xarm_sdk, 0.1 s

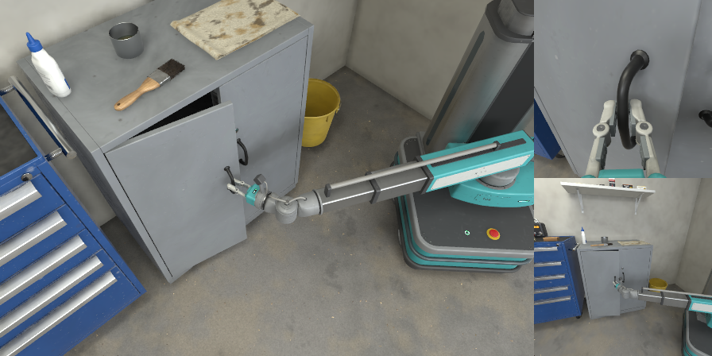R 228 -920 571, -45 -89 0, -89 45 -1, 11. Camera 924 -767 1608, -57 -3 -82, -5 100 0
arm.set_servo_cartesian([228.5, -920.3, 570.8, -91.0, -89.3, 154.5])
arm.set_gripper_position(137)

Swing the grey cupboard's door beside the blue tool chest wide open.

arm.set_servo_cartesian([279.3, -903.2, 570.6, 83.6, -89.6, -20.9])
arm.set_gripper_position(0)
